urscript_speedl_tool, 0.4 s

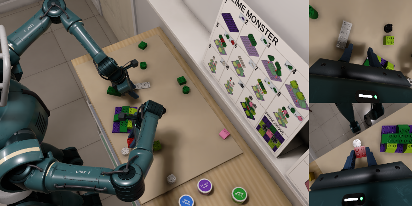R -128 1161 607, -41 91 -8, -18 0 98, 30. L -129 1172 851, 40 91 10, 26 -1 -96, 44. Base. Camera 1242, -3 83 56, 100 4 0

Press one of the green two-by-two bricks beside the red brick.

speedl(in_tool([-0.005, 0.240, 0.001, -0.16, 0.01, 0.37]), a=5) # right
rq_move(212) # right
speedl(in_tool([0.091, -0.254, 0.040, 0.26, 0.00, -0.56]), a=5) # left
rq_move(152) # left
set_base([0.000, 0.000, 0.000])
